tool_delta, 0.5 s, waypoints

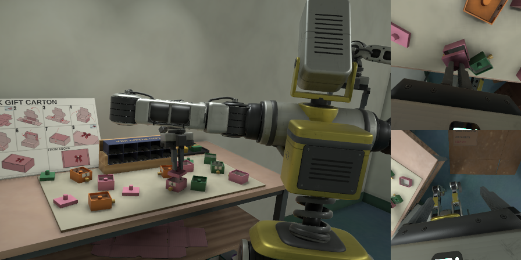R 561 148 1147, 0 100 0, 100 0 -7, 110. L -30 398 1077, 11 97 -21, 88 0 47, 12. Base. Camera 490, 2 23 97, 100 -9 0

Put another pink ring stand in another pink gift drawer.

R500500500 L503500513500501500488 B500500500
